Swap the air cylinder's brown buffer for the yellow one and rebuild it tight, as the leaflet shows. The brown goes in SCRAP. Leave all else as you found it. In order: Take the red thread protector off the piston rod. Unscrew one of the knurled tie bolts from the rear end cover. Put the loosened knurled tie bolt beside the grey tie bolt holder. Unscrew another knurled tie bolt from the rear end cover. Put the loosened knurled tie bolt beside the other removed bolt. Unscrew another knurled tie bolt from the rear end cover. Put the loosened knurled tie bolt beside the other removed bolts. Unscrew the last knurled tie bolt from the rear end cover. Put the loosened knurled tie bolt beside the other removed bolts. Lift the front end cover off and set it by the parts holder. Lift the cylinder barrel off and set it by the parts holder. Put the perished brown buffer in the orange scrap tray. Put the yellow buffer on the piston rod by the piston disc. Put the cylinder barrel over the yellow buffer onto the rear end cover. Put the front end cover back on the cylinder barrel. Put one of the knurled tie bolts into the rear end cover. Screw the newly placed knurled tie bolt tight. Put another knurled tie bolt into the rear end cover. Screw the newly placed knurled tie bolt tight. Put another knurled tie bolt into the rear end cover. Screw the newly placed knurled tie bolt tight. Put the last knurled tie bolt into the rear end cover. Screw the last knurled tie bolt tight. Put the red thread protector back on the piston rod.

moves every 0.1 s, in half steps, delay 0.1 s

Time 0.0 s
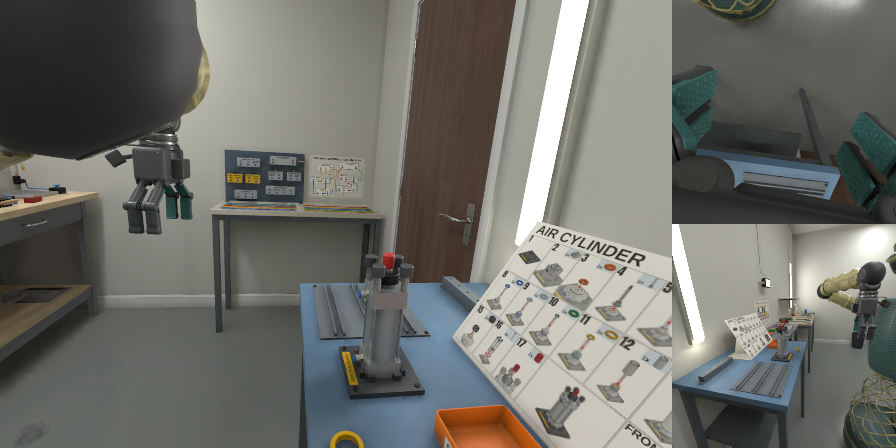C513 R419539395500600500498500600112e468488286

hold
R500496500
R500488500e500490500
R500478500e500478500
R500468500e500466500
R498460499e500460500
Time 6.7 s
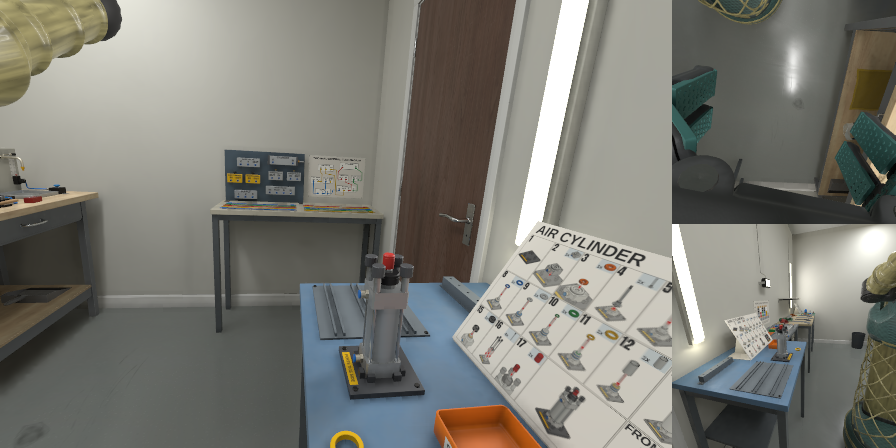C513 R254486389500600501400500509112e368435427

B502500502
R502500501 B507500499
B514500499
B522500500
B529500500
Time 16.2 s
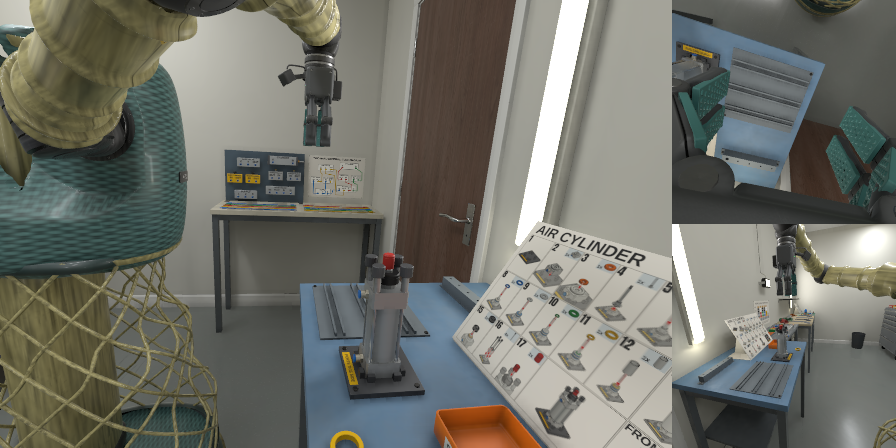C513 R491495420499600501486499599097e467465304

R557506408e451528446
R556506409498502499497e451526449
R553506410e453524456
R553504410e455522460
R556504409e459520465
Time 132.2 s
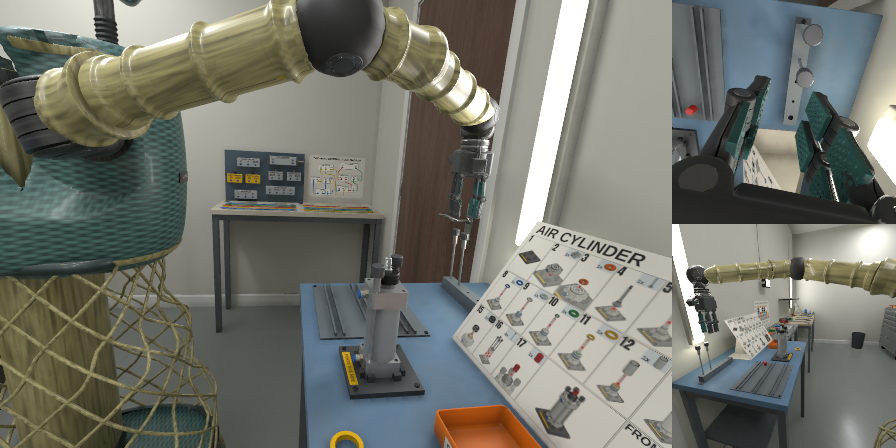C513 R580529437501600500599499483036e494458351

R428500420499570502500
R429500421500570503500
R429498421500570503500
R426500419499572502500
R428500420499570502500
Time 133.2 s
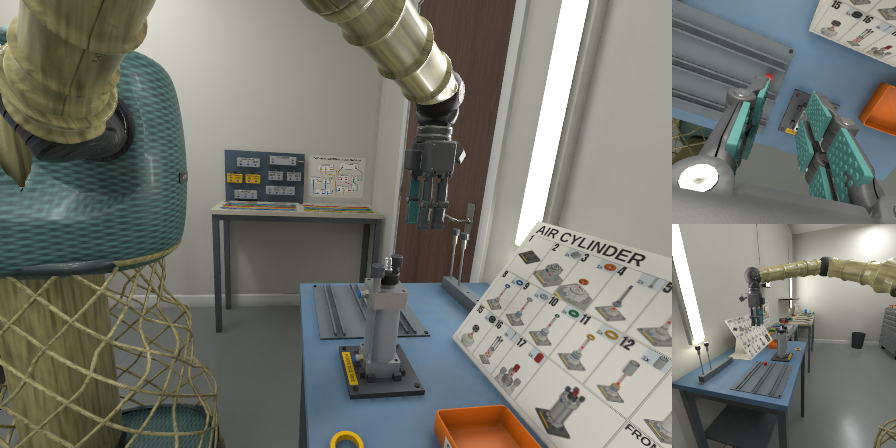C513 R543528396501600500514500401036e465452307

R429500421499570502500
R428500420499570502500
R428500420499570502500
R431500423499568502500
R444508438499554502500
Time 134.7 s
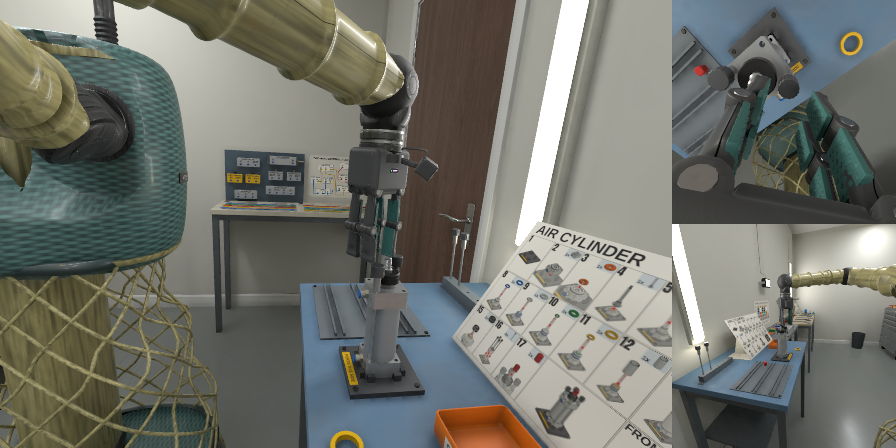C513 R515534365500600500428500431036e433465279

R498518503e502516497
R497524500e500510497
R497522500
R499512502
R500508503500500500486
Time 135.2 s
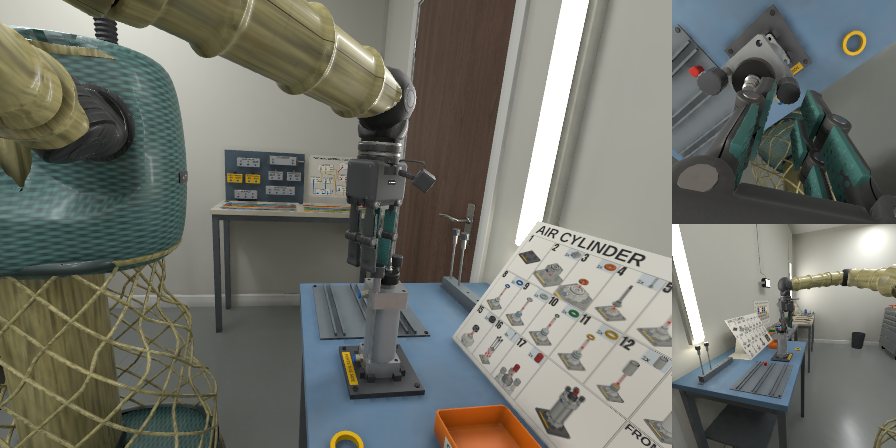C513 R515539365500600500428500431026e434468279

hold
hold
hold
R497502500500494500500
R495502496500458500490
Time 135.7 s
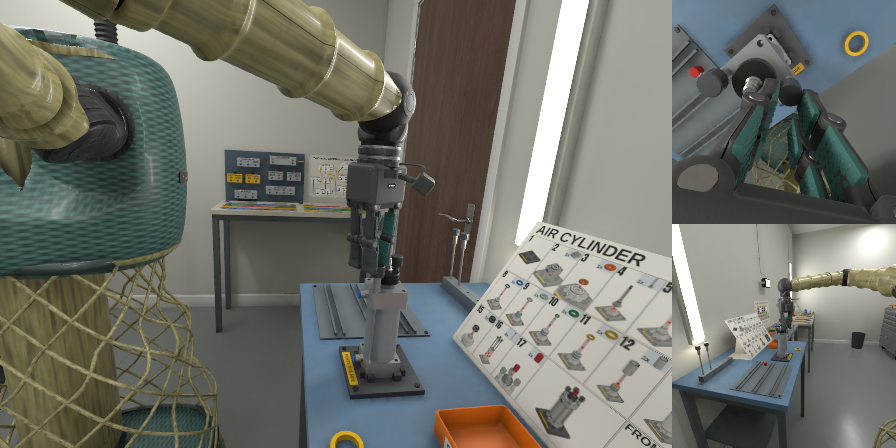C513 R515540365500600500428500431019e434467279

R492502491500418500500
R493502487500402500500
R496502486500402500500
R498502486500402500500
R500502487500402500500
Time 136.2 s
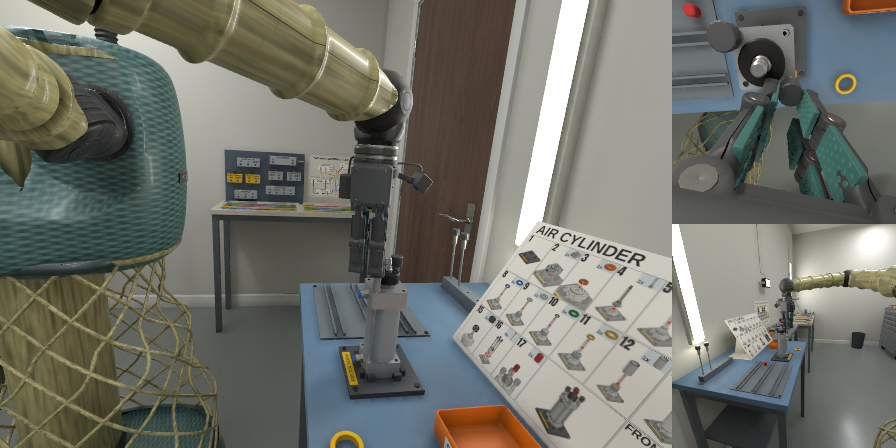C513 R514540363500600500487500401019e431469277

R504502488500402500500e494514495
R506502489502402501500e498510499
R509502489502402501500e498508499
R511502493499402502500e503504500
R511502496499402502500
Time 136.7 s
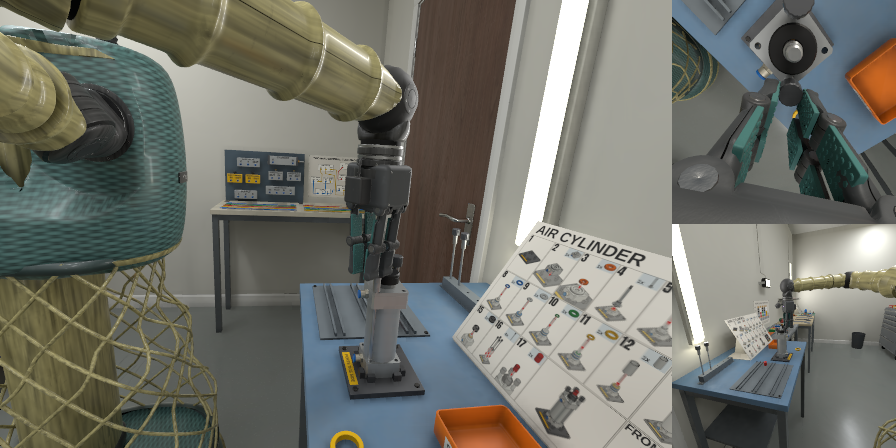C513 R515540359500600500571500429019e429472276

R514502498500402500500
R514502501502400501500
R515502504499398502500
R513502506499398502500
R514502508500398500500
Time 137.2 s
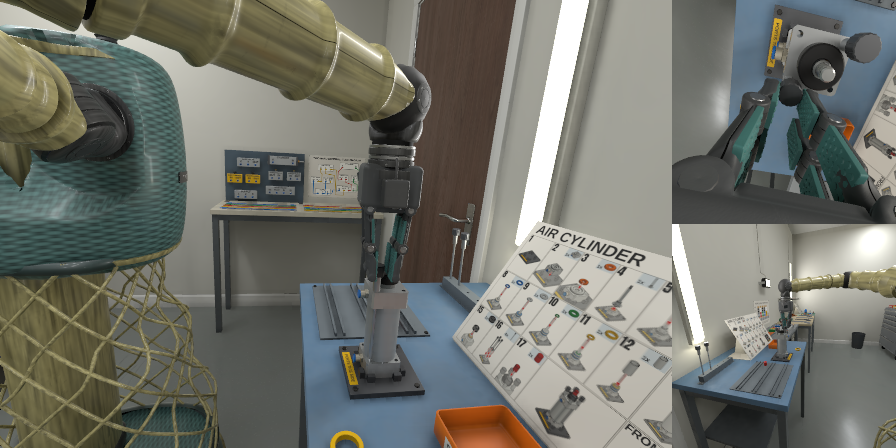C513 R519540358500600500599500515019e431471277

R509502507500416500500
R504502508500450500500
R501502506500478500510
R499502504500492500506
hold
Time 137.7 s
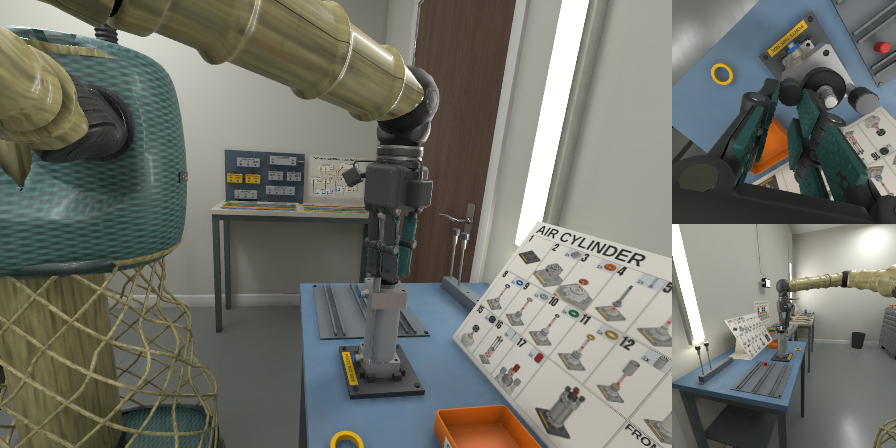C513 R521540359500600500572500569021e434470278

hold
R496498499500522500500
R489498494500564500500e489508494
R485498493500592500500e486512492
R485500496500600500500e488508493
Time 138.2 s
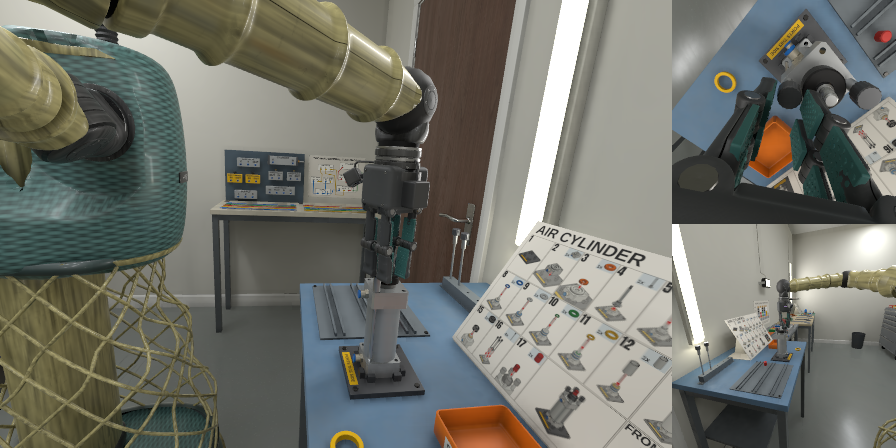C513 R520540358500600500585500552025e432471278

R486500499500600500500e489504494
R486498502500598500500e491504495
R483498505500598500500e492502497
R484500508499598502500e497502498
R487500510499596502500
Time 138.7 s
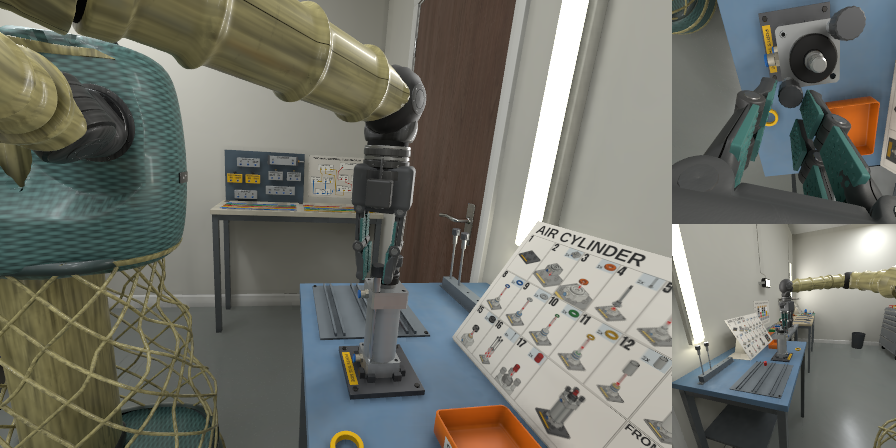C513 R516540358500600500592500462025e429472276

R490500513500598500500
R492498514498596499500
R492498514500596500500
R496500515500596500500
R500500516500596500500
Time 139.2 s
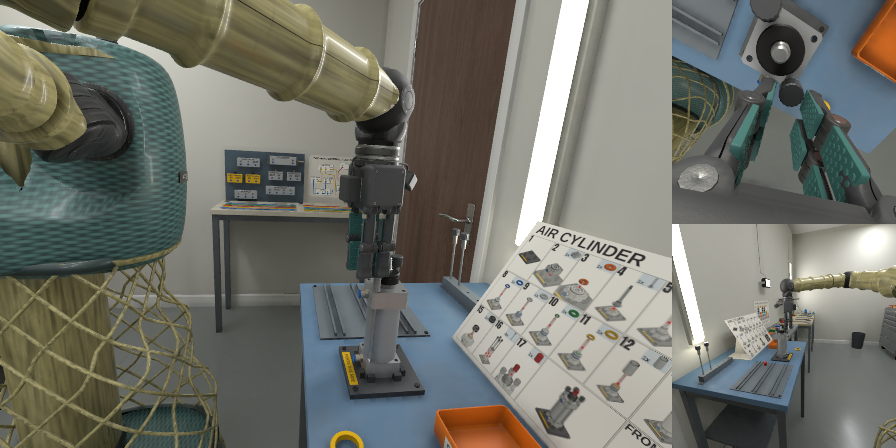C513 R513540361500600500526500403025e430471276

R502498517500598500500
R505498517500598500500
R506498515498594499500e512494507
R505500509498566499500
R502500504500534500486
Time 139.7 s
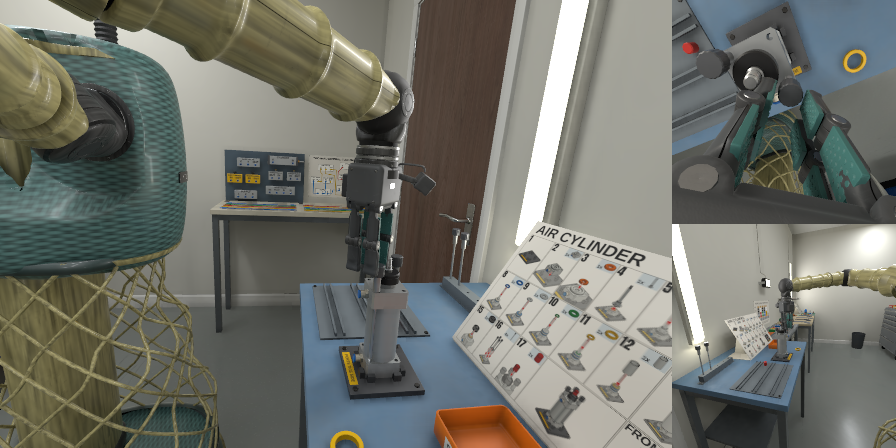C513 R514540365500600500434500425025e433468279

hold
R499498502500502500500
hold
hold
hold
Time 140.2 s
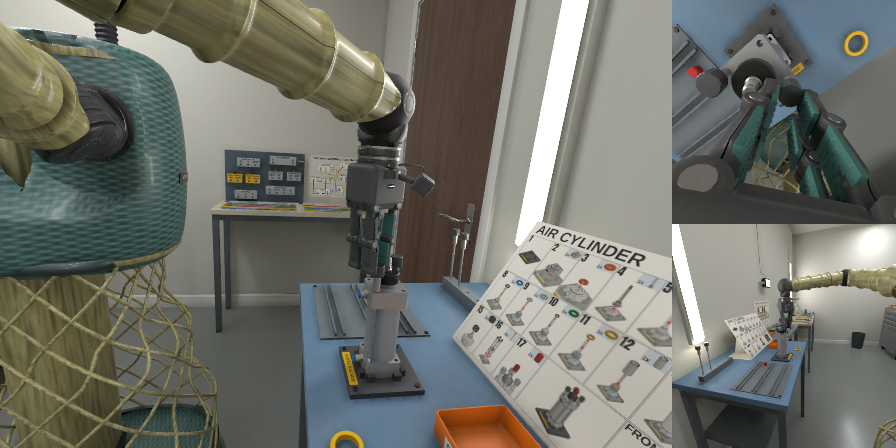C513 R515540365500600500428500431019e434468279

R495498496500458500500
R492498491500416500500
R493498487501402498500
R496498486500402500500
R498498486500402500500
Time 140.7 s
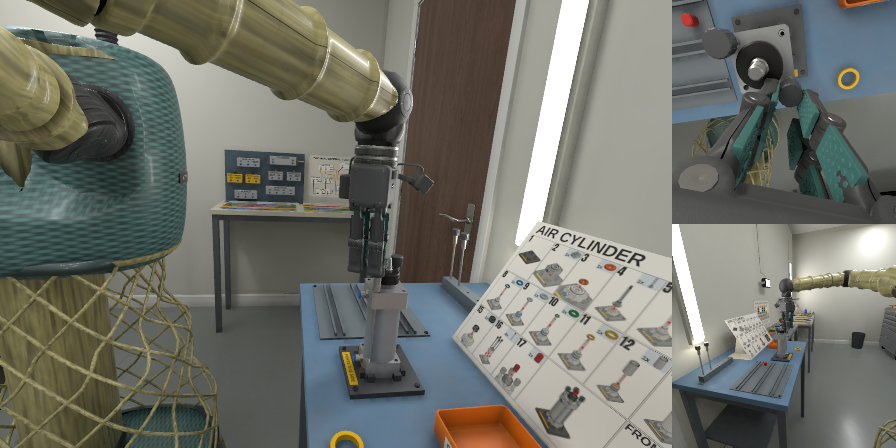C513 R514540363500600500478500402019e432469277

R501498488502404501500
R504498488502404501500
R506498489500402500500
R507498491500402500500e497508498
R511498493500404500500e501510498
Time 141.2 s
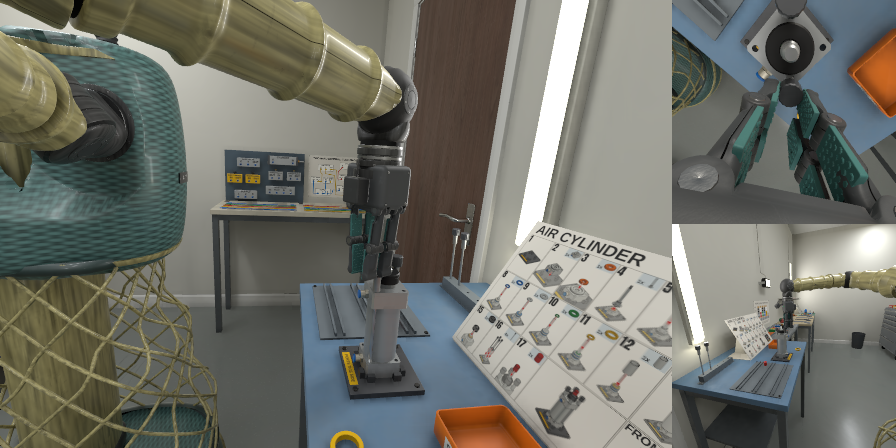C513 R515540359500600500565500424019e429471276

R512498494500404500500
R512498497500404500500
R514498501500402500500
R515498504500400500500
R512498507500400500500
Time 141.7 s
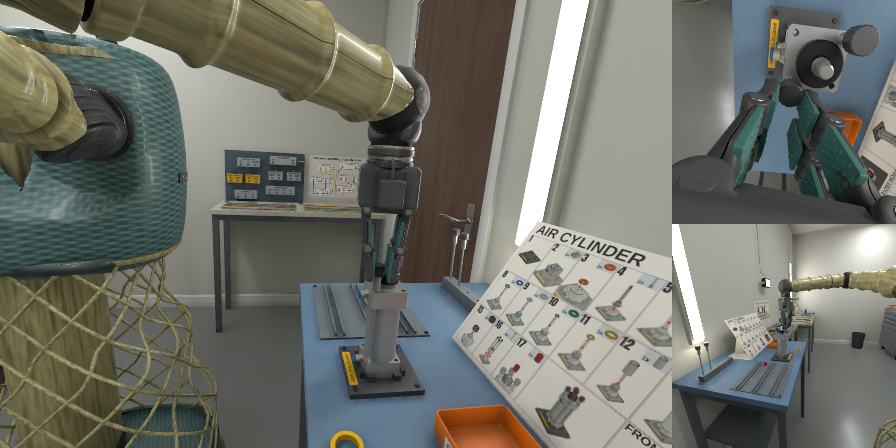C513 R518540357500600500600500506019e431472276

R513500510500400500500
R508500509502418501500
R504500508500450500500
R501500506500478500510
R498500503500492500506
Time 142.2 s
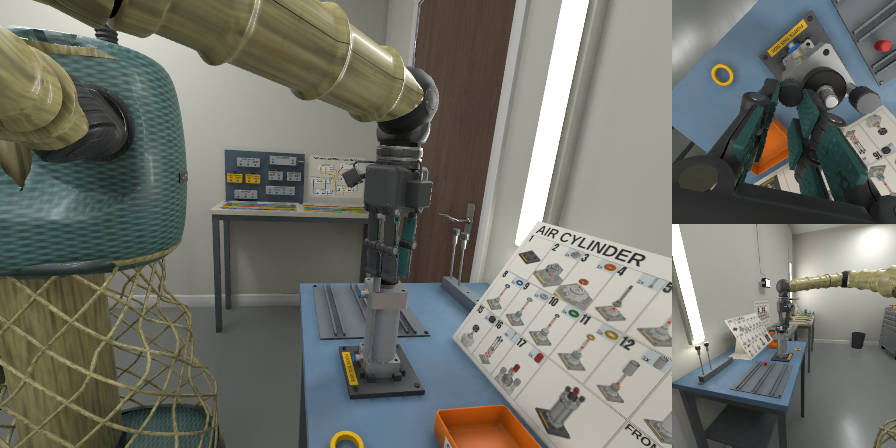C513 R521540359500600500573500569019e433470278

hold
R499498502
hold
hold
R496500499500524500500
R491500495500564500500e492512494
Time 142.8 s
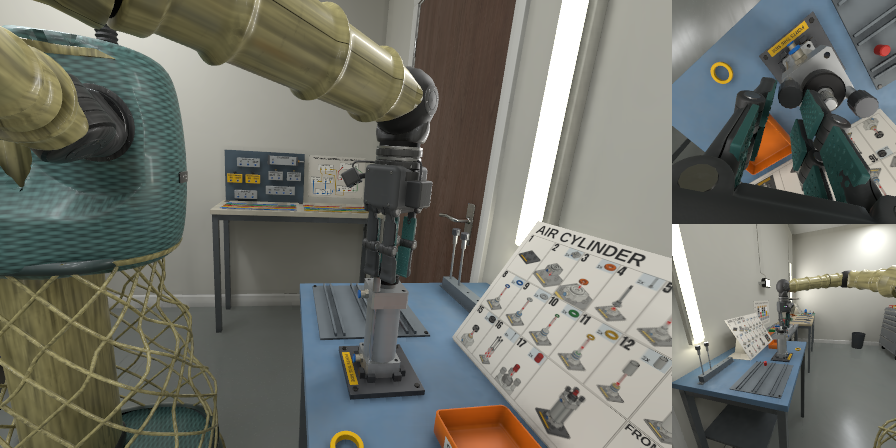C513 R521540359500600500571500570026e433470278

R487498494500592500500
R484498495500600500500
R484498498500600500500
R485500503500600500500
R485500506500596500500
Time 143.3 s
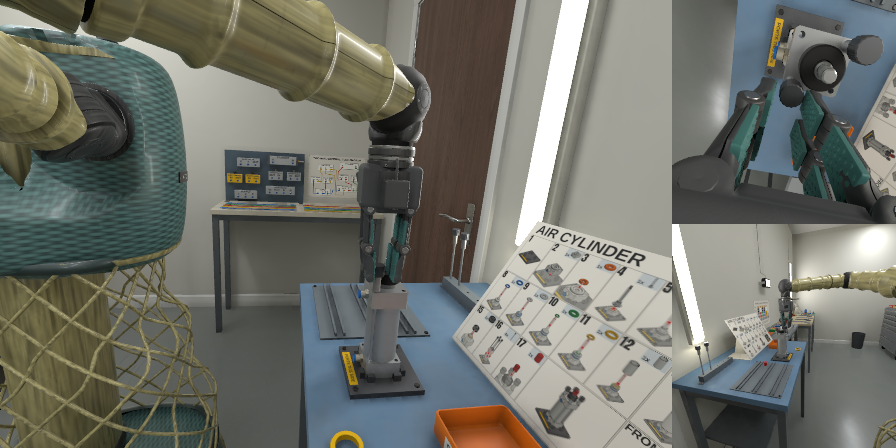C513 R517540357500600500599500488026e430472276

R487498507500596500500
R487498510500596500500
R489500511500596500500
R492500514500596500500
R493498515500598500500e506496505
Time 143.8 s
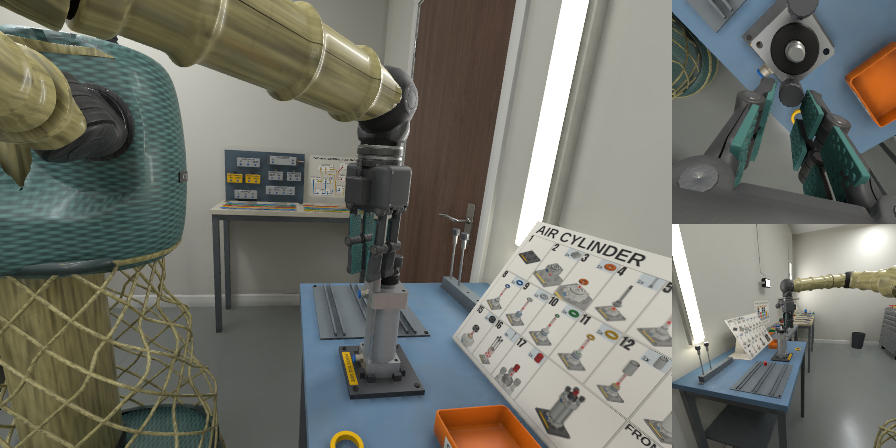C513 R514540359500600500559500419026e429471276

R496498515500596500500e508496506
R499500514500596500500e509498505
R502498517500596500500
R505500517500600500500
R506498515500596500500
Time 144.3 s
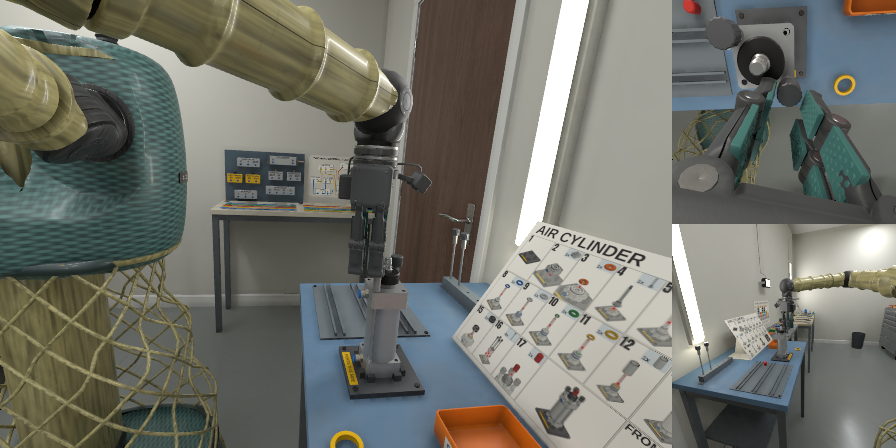C513 R514540363500600500472500404026e431470277

R505498509500566500500
R502500504500534500486
R500500503500512500500
hold
hold
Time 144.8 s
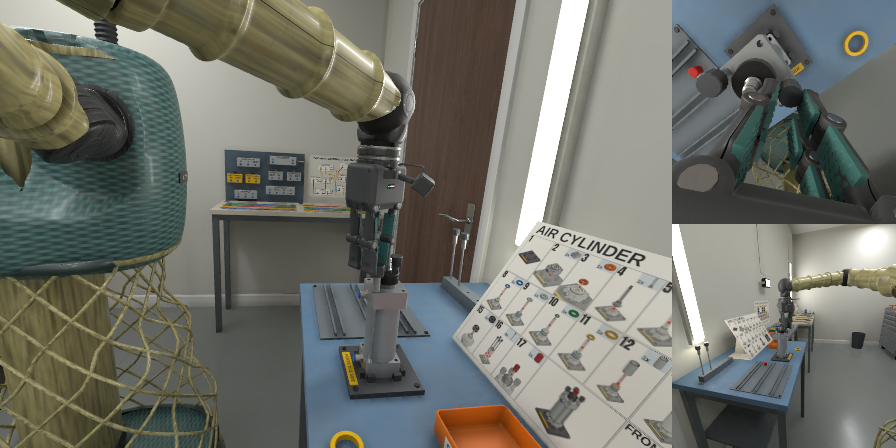C513 R515540365500600500427500431020e434467279

hold
hold
R495498496500458500500
R492498491500416500500
R493498487501402498500
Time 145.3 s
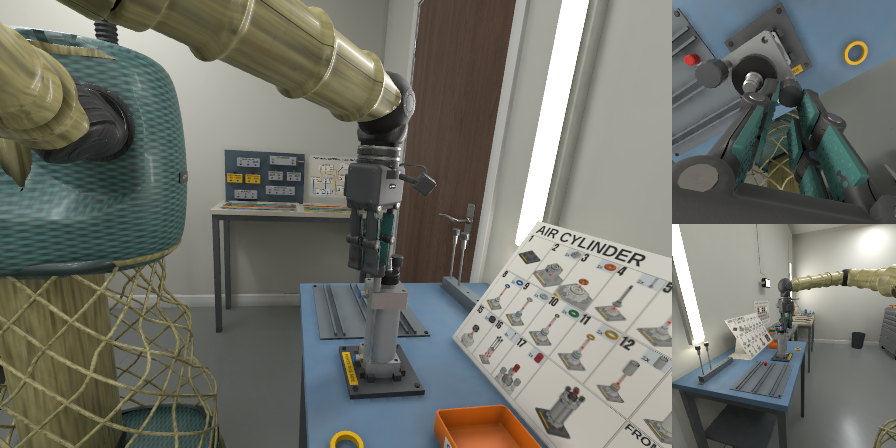C513 R514540365500600500444500417019e433467279

R496498486500402500500
R497498488500404500500e489516491
R501498488500404500500e492514494
R504498488500404500500e494510495
R506498489500404500500
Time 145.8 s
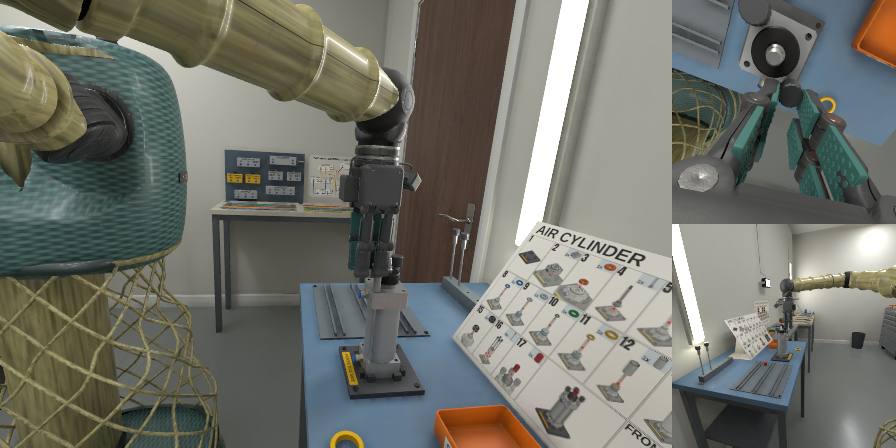C513 R514540361500600500533500406019e430471276

R507498491500404500500
R511498493500404500500
R512498494500402500500
R512498497500404500500
R514498501500402500500
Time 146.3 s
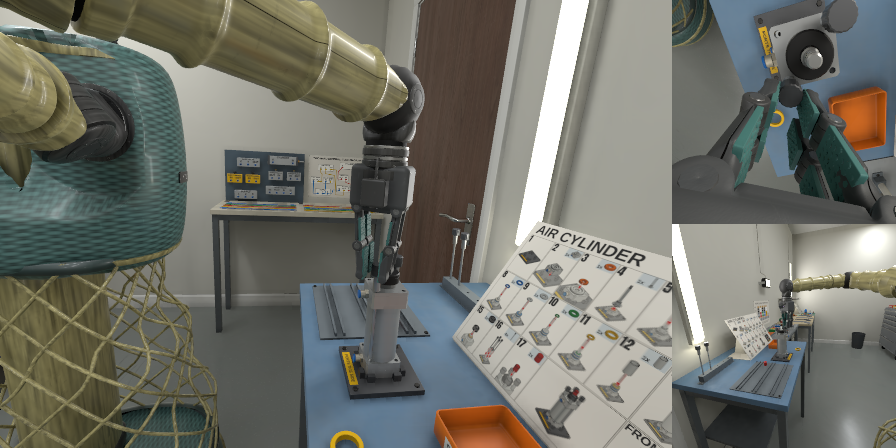C513 R517540358500600500597500477019e430472276

R515498504499398502500
R513498506499400502500e513502506
R514498508500400500500e513504506
R509498507502418501500e512496507
R504498508500452500500
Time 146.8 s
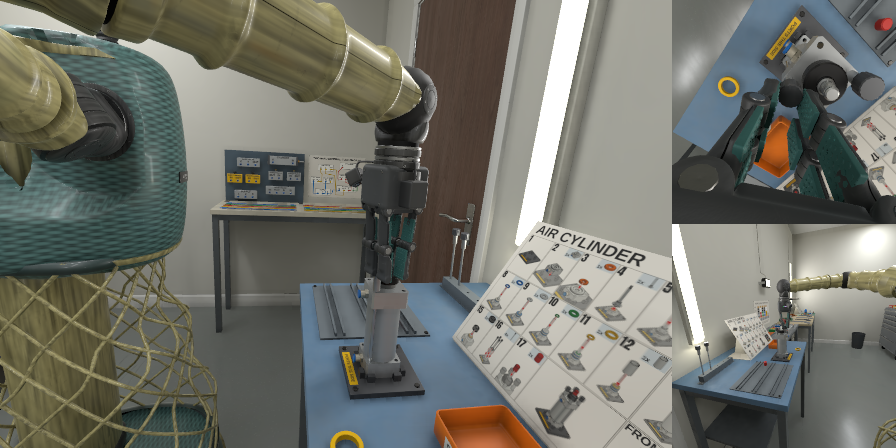C513 R521540358500600500578500562019e433471278

R501498506500478500510
R499498504500492500506
hold
hold
R497500498500524500500
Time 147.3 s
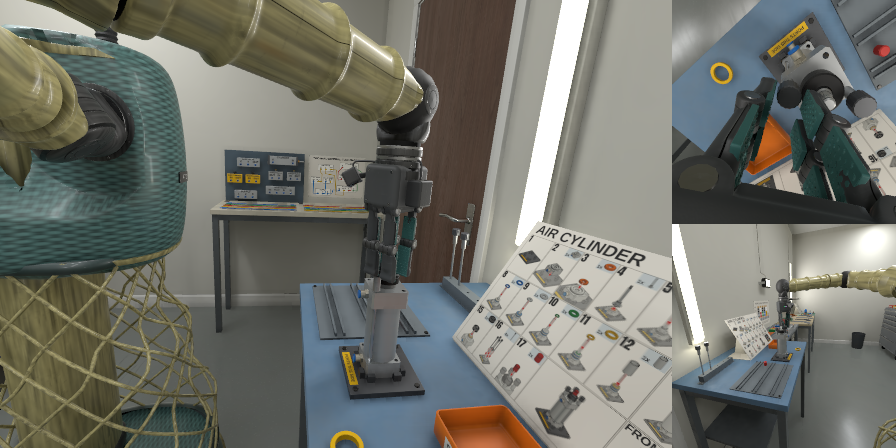C513 R521540359500600500571500570026e434470278

R489500494500564500500
R485498493500592500500
R484498495500600500500
R486498499500600500500
R486500502500598500500
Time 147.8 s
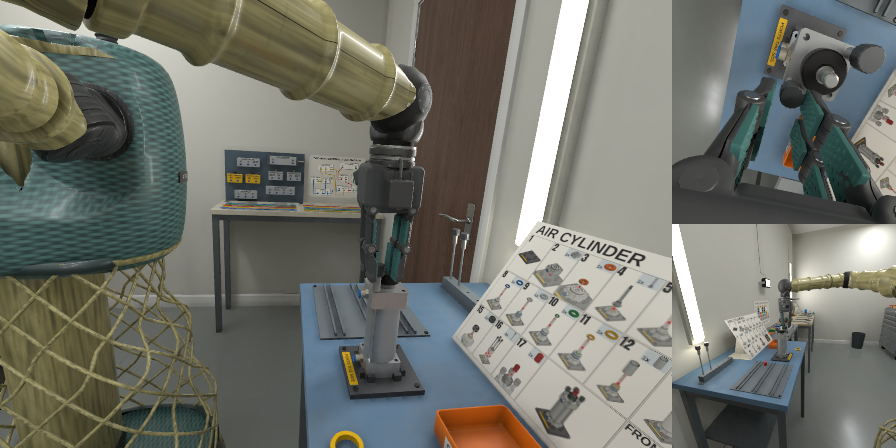C513 R518540358500600500600500498026e430471276

R483500505500596500500e492506497
R484500508500596500500e496504499
R488498509500596500500e500504500
R490498513500596500500
R492500514500598500500
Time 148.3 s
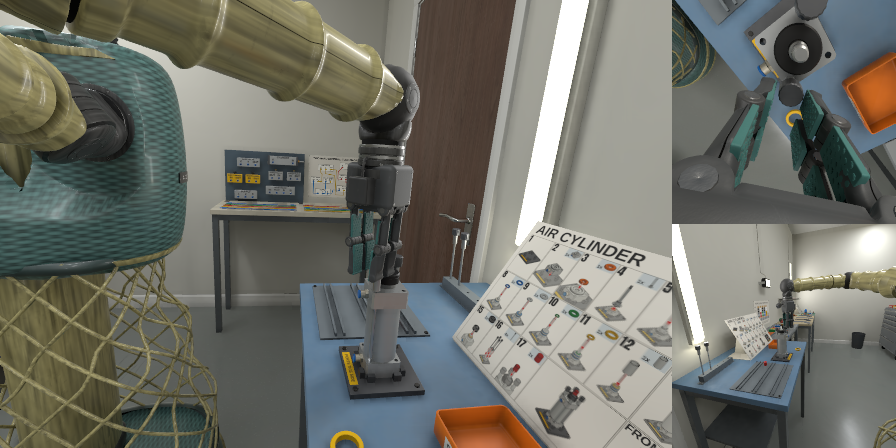C513 R515540359500600500566500425026e429472276

R493500515500596500500
R495498516500596500500
R499498517500596500500
R503498515500596500500
R506498515500598500500
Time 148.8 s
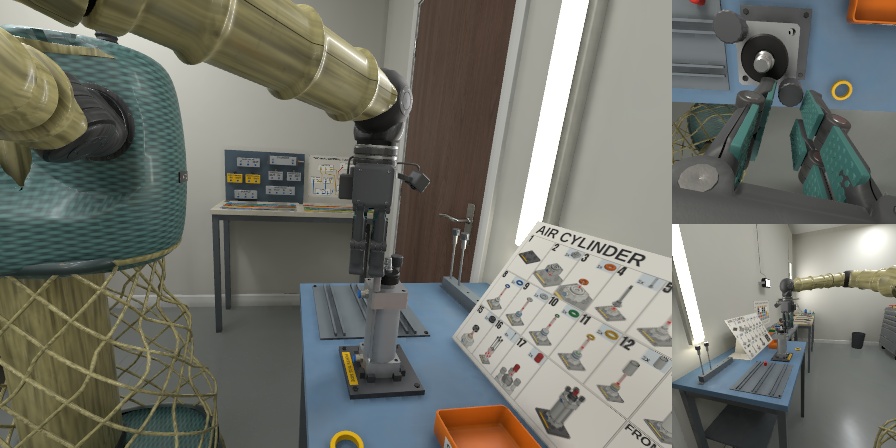C513 R513540363500600500480500402026e431470277

R506500515500594500500e514494508
R504500511500566500500
R502500504500534500486
R500498500500514500500
R499498502
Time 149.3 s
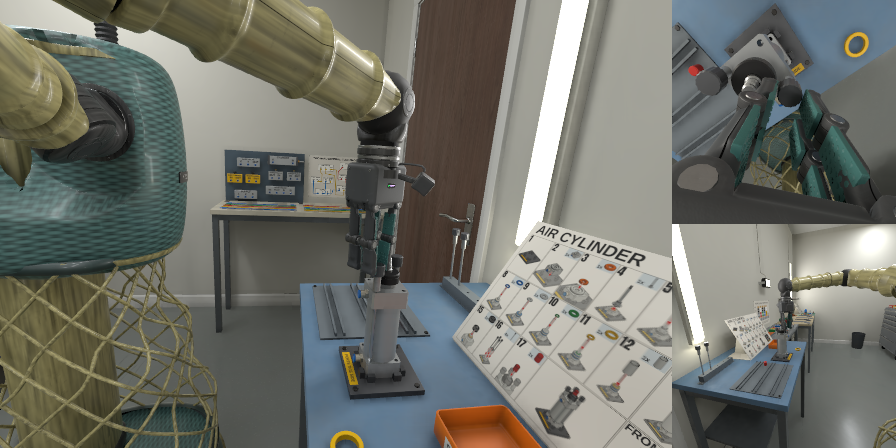C513 R515540365500600500427500431020e433468279

hold
hold
hold
R495498496500458500500
R492498491500414500500
R493498487500400500500
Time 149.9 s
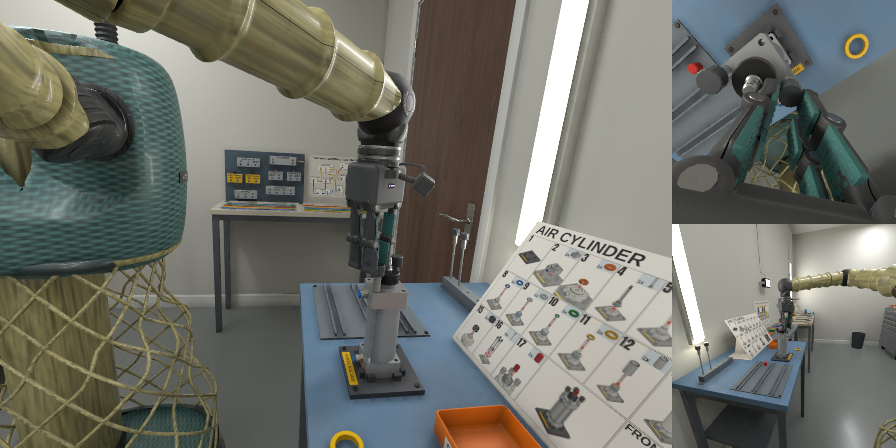C513 R514540365500600500444500417019e432468278

R496498486500402500500
R498498486500404500500
R501498488500404500500
R504498488500404500500
R506498489500404500500e497512498
